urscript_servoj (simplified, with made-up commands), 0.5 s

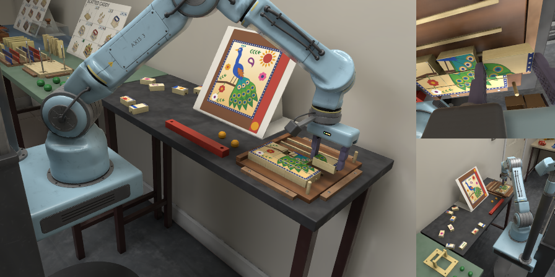R joints 45 42 -9 81 -11 67 -74, 435 -457 59, 0 0 -100, 0 -100 0, 55. Torso joints 425. Base. Camera -249 -792 443, 63 64 -45, 73 -68 4
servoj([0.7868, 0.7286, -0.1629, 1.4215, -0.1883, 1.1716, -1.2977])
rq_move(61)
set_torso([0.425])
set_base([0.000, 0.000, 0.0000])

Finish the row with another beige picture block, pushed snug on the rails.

servoj([0.7905, 0.7508, -0.1575, 1.4465, -0.1668, 1.1146, -1.2833])
rq_move(96)
